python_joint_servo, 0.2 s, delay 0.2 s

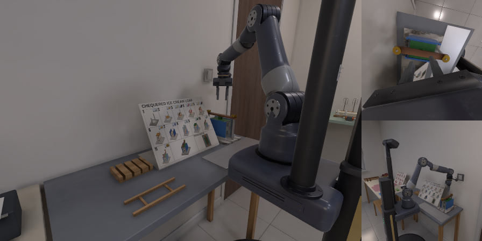R joints 24 34 72 0 75 33, 513 -197 256, -1 0 -100, -84 -55 0, 40. Torso joints 526. Base. Camera -186 622 385, 78 -57 -25, -59 -81 0
arm.servo_j([0.411, 0.596, 1.250, 0.001, 1.304, 0.583])
arm.gripper.move(0.040)
torso.move(0.526)
base.move(0.000, 0.000, 0.000)

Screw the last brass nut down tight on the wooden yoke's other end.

finish()
